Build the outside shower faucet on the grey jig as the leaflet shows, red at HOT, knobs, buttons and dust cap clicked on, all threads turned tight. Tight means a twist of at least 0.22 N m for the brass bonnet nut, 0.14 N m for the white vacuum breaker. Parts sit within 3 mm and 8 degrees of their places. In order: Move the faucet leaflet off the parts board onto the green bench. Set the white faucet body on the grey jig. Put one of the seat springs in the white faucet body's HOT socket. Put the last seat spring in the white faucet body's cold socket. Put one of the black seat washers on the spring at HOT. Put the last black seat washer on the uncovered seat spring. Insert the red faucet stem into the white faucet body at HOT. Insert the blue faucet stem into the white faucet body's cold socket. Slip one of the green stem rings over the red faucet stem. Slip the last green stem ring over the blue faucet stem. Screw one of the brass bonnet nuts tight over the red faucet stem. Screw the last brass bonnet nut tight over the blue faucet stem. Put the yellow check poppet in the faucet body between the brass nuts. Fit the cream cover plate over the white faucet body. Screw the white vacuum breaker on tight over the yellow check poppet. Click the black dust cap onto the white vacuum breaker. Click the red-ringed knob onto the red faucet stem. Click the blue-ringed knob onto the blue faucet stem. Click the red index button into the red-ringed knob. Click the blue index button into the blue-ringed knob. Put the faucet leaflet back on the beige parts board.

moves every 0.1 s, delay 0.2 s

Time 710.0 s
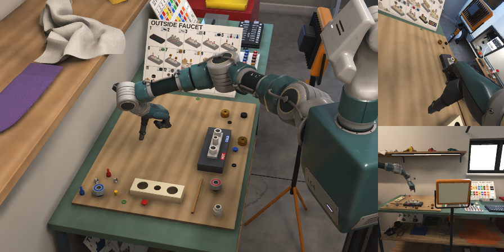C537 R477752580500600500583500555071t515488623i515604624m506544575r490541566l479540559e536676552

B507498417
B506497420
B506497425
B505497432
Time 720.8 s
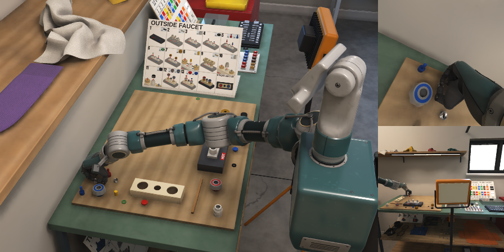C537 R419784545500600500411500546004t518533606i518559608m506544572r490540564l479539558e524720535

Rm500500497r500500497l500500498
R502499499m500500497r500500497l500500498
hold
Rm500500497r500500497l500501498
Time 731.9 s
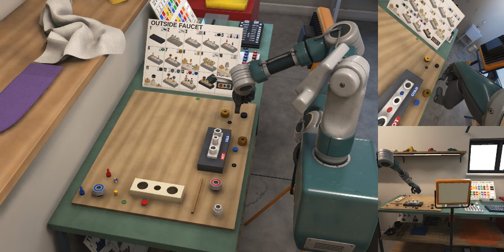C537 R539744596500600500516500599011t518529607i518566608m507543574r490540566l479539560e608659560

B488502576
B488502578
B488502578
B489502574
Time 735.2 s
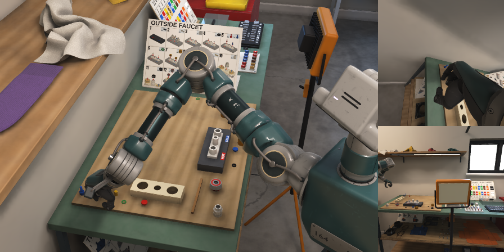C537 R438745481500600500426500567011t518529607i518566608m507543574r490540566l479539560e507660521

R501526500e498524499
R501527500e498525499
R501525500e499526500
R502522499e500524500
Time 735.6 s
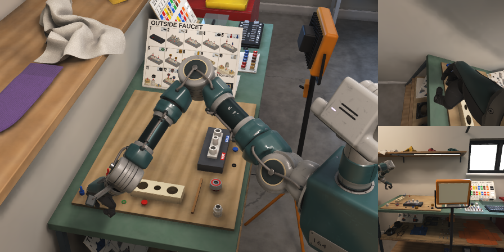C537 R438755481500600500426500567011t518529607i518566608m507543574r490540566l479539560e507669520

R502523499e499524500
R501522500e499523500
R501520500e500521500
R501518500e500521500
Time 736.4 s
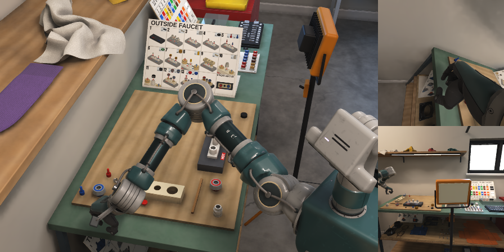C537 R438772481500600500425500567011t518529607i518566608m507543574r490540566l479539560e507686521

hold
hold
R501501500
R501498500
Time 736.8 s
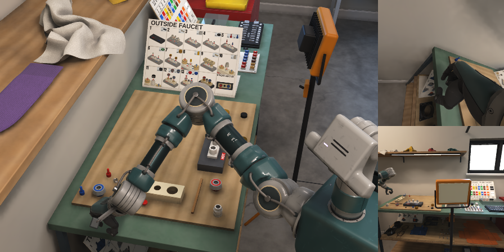C537 R438772481500600500425500567011t518529607i518566608m507543574r490540566l479539560e507686521

R501489502500502500500
R501480507500505500500
R501478521500508500500
R501482535500511500500
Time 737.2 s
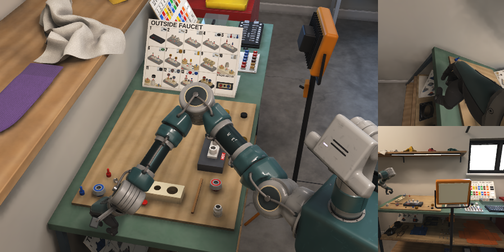C537 R438769481501600500427500568011t518529607i518566608m507543574r490540566l479539560e509685521

R500489548500515500500
R499494554500517501500
R499498557500519501500
R500499557501520500500
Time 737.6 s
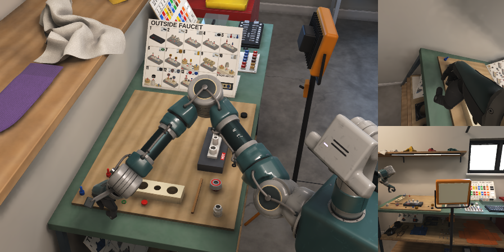C537 R438763496501600500439501580011t518529607i518566608m507543574r490540566l479539560e515679523

R500499557501520500500
R500500555501520500500
R499503553500519501500
R499508549500517500500
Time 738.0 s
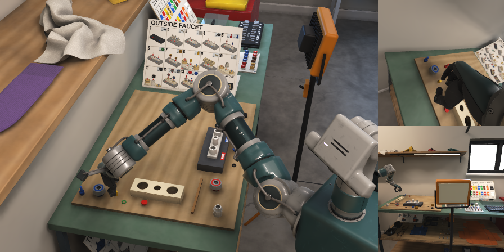C537 R437763520500600500463500593011t518529607i518566608m507543574r490540566l479539560e518678524

R500515541501514500500
R500521532501511500500
R501524521501509500500
R501524513501507500500
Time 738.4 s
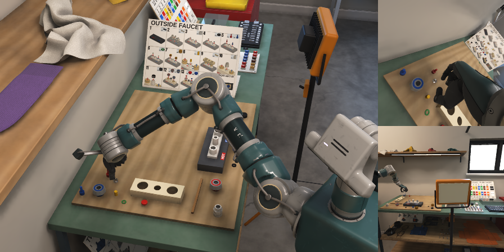C537 R436768538500600499485501599011t518529607i518566608m507543574r490540566l479539560e515682524

R501521507501505500500
R501516504501504501500
R501508501
hold
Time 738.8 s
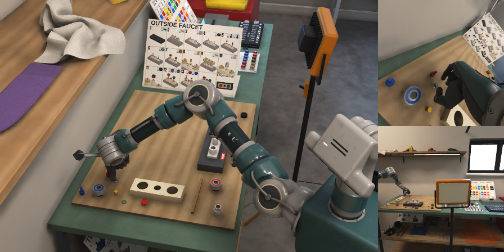C537 R436777544501600500494500600011t518529607i518566608m507543574r490540566l479539560e511686523

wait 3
R500500499
R501502499
R501504500
R501505500
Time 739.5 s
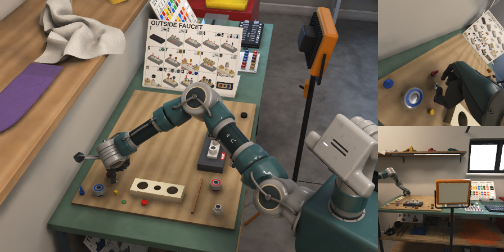C537 R436779544500600500495500600011t518529607i518566608m507543574r490540566l479539560e510687523

R501505501
R502505501
R502505501
R501504500
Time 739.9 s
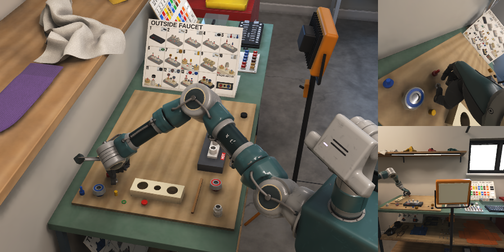C537 R436781544500600500495500600011t518529607i518566608m507543574r490540566l479539560e509688523

R501504500
R501505500
R501505500
R501505499
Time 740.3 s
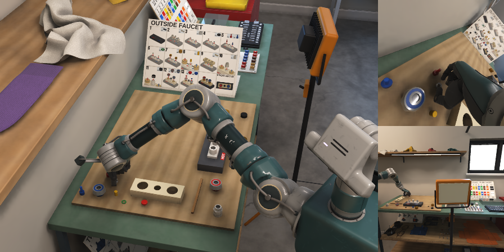C537 R436783545500600500495500600011t518529607i518566608m507543574r490540566l479539560e509688523

R501505499
R501505499
R501504499
R501503499
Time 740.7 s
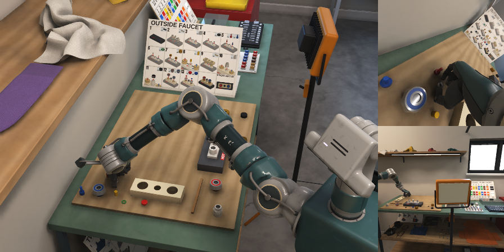C537 R436785545500600500495500600011t518529607i518566608m507543574r490540566l479539560e508690522

R501503499
R501503499
R501499499
Rt499499500
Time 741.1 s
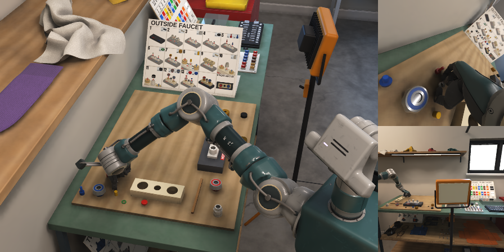C537 R436786545500600500495499600011t518529606i518566608m507543574r490540566l479539560e507690522

hold
hold
hold
hold
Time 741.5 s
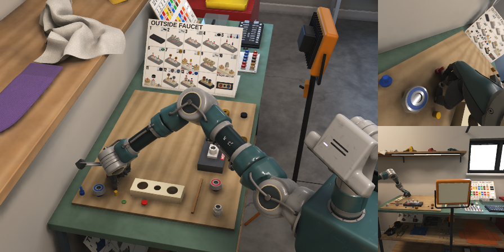C537 R436786545500600500495500600012t517528606i518566608m507543574r490540566l479539560e508690522

R501498499t501503500i500497500
R501496500t500505500i500495500
R501496500i500495500
Rt500503500i501495500
Ri501495500
Rt500499500i500499500
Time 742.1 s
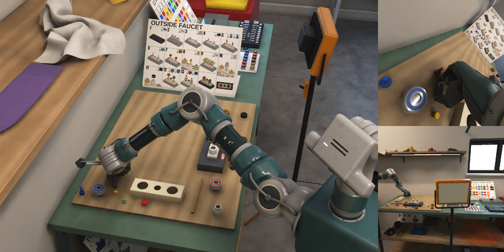C537 R436785545500600500495500600005t517532607i518561608m507543574r490540566l479539560e508689522

Rt500500498i500498498m500500499r500500499l500501499
Rt501503498i501496497m500500497r500500497l500500498
Rt501505497i501495497l501500497
Rt501504498m500500497r500500497l501500497
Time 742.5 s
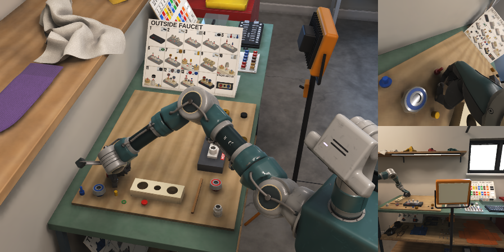C537 R436785545500600500495500600004t518532606i519559607m507543572r490540564l479539558e508689522

Rt500505498i501493497m500500497r500500497
R501494499m500500497r500500497l500500497
R501484498m500500497r500500497
R502473497500496500500m500500497r500500497l500500498
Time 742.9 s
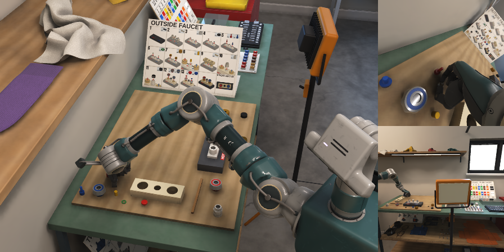C537 R436785545500600500495500600003t518533606i518559608m507544569r490540561l479539555e508689522

R502465495500490500500m500500497r500501497l500501498
R502462494499485500500
R502463492499482500500m500500497l500501498
R503465491500481499500m500501498r499501499
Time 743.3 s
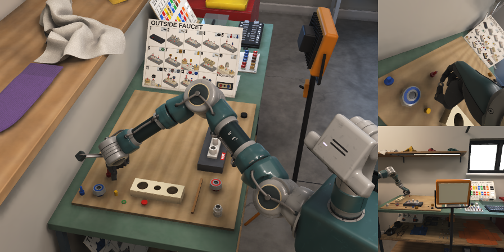C537 R436772543500600500484500599003t518533606i518559608m507544565r490540558l479540553e515682524

R502467490500480499500
R502467490500480500500
R502467489500482500500m500501499r500501499l500501499
R503469490500485500500
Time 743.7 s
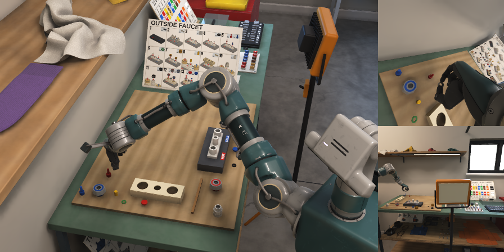C537 R437759540500600500457500590004t518533606i518559608m507544563r490541557l478540551e525674525

R502474491500490500500
R501481493499495500500
hold
hold
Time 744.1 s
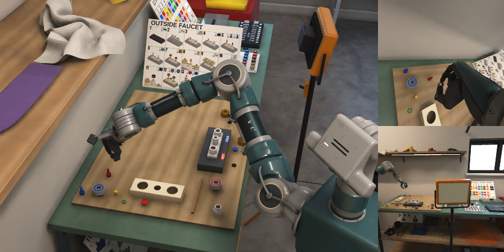C537 R438748537500600500444500583004t518533606i518559608m507545562r490542556l478541551e531670526

hold
hold
R501499499
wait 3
R500499498
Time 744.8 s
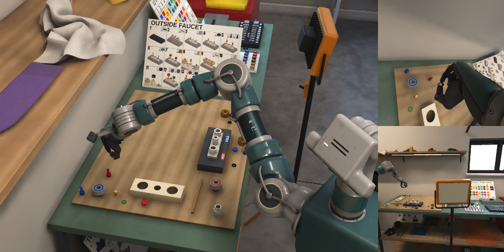C537 R438747537500600499444501583004t518533606i518559608m507545562r490542556l478541551e531670526

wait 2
R501500499
hold
B494502493
B483506482
B469511468
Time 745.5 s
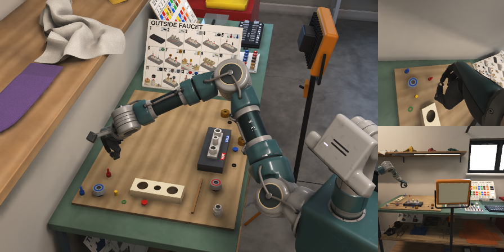C537 R438747537500600499444501583004t518533606i518559608m507545562r490542556l478541551e532670526

B458516456
B449519447
B445522442
B443522441
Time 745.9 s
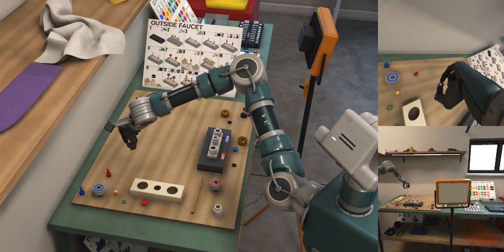C537 R465747562500600499454501589004t518533606i518559608m507545562r490542556l478541551e557670540

B445522442
B450520447
B458517455
B469512466
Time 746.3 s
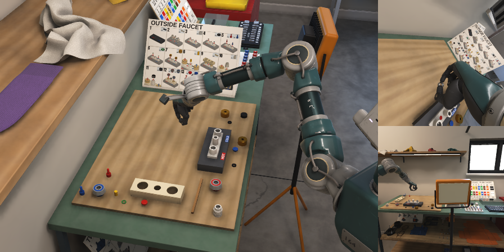C537 R503747589500600499467501594004t518533606i518559608m507545562r490542556l478541551e595670555

B481507479
hold
hold
hold
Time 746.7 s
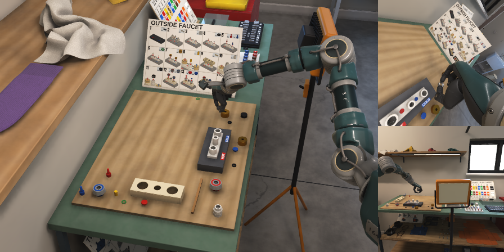C537 R528747602500600499475501597004t518533606i518559608m507545562r490542556l478541551e611671560

hold
Rt498505497r500501500
hold
hold
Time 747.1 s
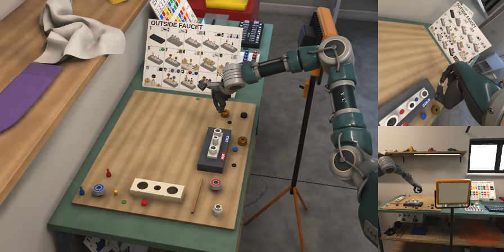C537 R526748601500600499475501597004t518533606i518559608m507545562r490542556l478541551e611670559

hold
hold
R501507493500496500500
R502516488500492500500
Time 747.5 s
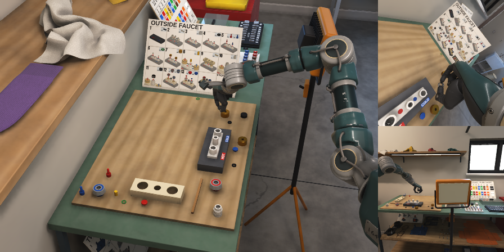C537 R527747601500600499475501597004t517533606i518559608m507545562r490543556l478541551e611670560

R501526486500487500500
R500530488501485500500
R499530492500485500500
R499527497500487500500
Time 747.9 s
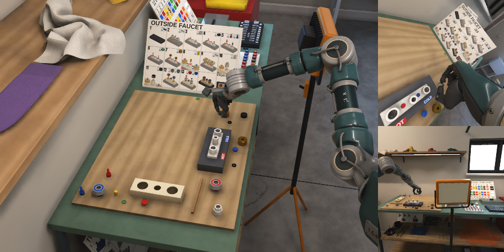C537 R527755597500600499463501593004t516533606i518559608m507545562r490543556l478541551e613672561

R498521501500490500500
R499516502501493500500
R499508501
R500503499
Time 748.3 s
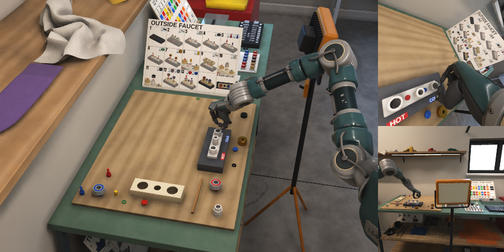C537 R526765597500600500448500585004t516533606i518559608m507545562r490543556l478541551e612676562

Rt501504498
hold
hold
hold
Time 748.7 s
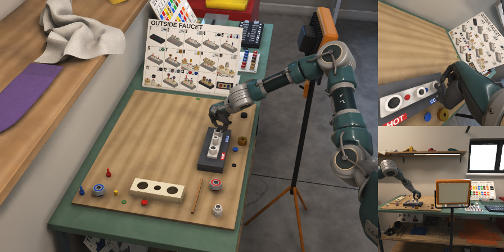C537 R526767597500600501447500585004t517533606i518559608m507545562r490543556l478541551e612676563

hold
R499500498
R498501497
R498503497
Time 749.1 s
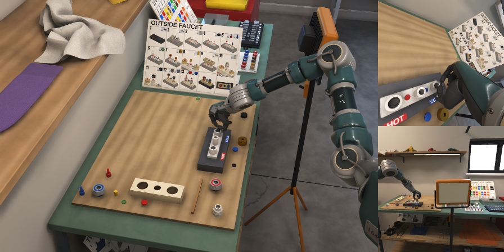C537 R526767597500600500447500585004t517533606i518559608m507545562r490543556l478541551e612676563

R499504497
R500505498
R500504498
R500504499
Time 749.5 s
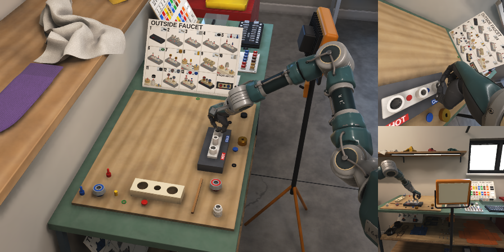C537 R525768597500600501447500585004t517533606i518559608m507545562r490543556l478541551e611677563

R500503499
R500503499
R500503498
R501503498
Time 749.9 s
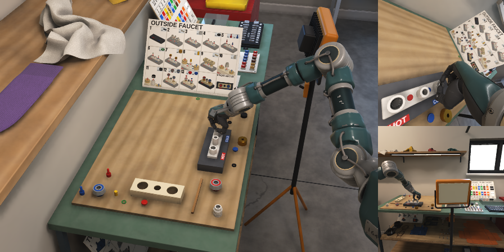C537 R525770597500600501447500585004t517533606i518559608m507545562r490543556l478541551e610678563

hold
R500499499
hold
hold
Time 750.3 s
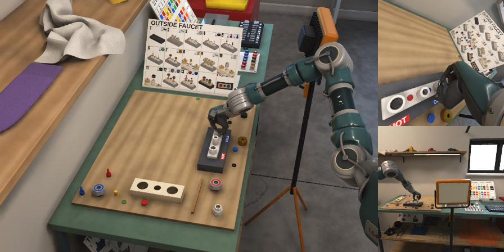C537 R525770597500600501447499585004t518533606i518559608m507545562r490543556l478541551e610678563

hold
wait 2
R501500498t500502499i501496498
Rt500499500i500499500
Ri500501500
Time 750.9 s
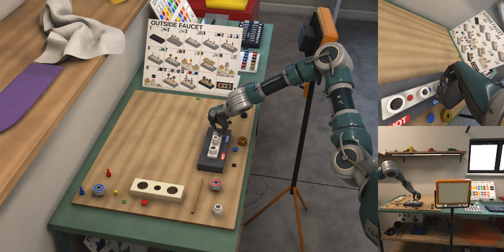C537 R525770597500600501447500585004t518533606i518559608m507545562r490543556l478541551e610678563

Rt500498500i500502500
Rt500498500i500503500
Rt500497500i499504500
Rt500498500i499504500
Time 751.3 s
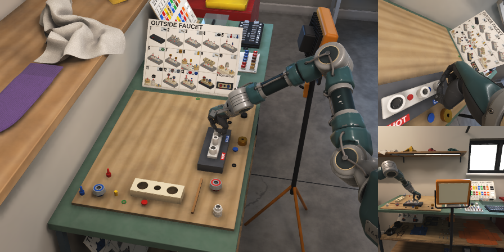C537 R525770597500600501447500585006t518531606i518560608m507545562r490543556l478541551e610678563

Ri499504500
R500495499i500501500
R500487499i500501500m500499505r500499502l500499503
R500480499m500498507r500498506
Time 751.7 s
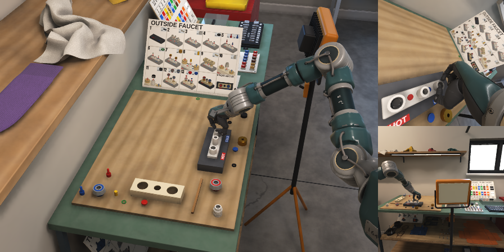C537 R525770597500600500447500585011t518529606i518565608m507545562r490543556l478541551e610678563

R500478498m500499508r500499504l501498506
R500482499m500500506r500499503l501499503
Rm500500505r500500502
Rl500500502
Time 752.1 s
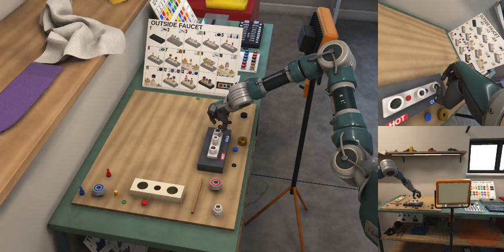C537 R525763597500600501447500585010t518529606i518565608m507544570r490541561l478540555e613674562

Ri500499500r500500502
Rr500500502
Rr500500502l500500502
Rr500500502
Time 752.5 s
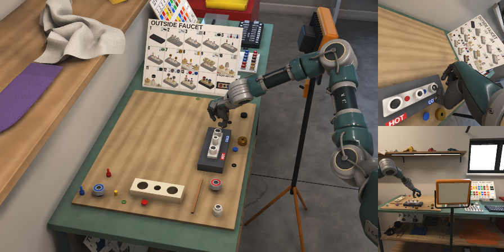C537 R525762597500600500447500585010t518529606i518564608m507543574r490541564l478539558e613674562

hold
Rl501500501
R501500497t500498500i500503500
R504501490t499497500
R508503480
R512506470
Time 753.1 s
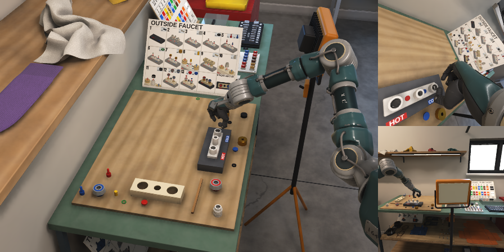C537 R526762596500600500447500585013t518527606i518566608m507543574r490541566l479539560e613674561

R514508462
R515509458499506500500
R515509458499512500500
R514510461499517500500
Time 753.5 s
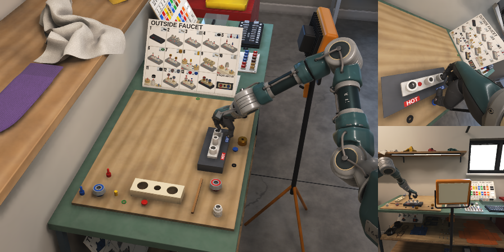C537 R531765582500600501449500586014t517526606i518567608m507543574r490541566l479539560e616672560

R513511466500518500500
R512513470500519500500
R511515474500519500500
R508519480499517500500
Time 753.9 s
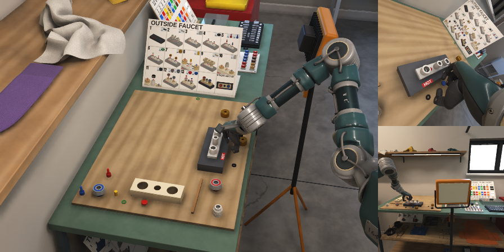C537 R537769568500600500471499596014t517526606i518567608m507543574r490541566l479539560e612674561

R505522488499514500500
R503521496500510500500
R502516500500507499500
R501509501500504499500
